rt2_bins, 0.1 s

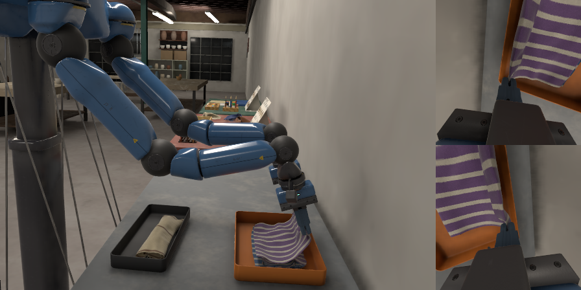R 711 -212 912, 32 0 -95, 95 0 32, 2. L 710 0 912, 32 0 -95, -95 0 -32, 3. Base. Camera 510 -1145 1342, -4 97 -22, 100 5 4

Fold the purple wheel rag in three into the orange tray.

0 126 129 123 128 134 128 255 126 129 123 127 135 128 239 128 128 128
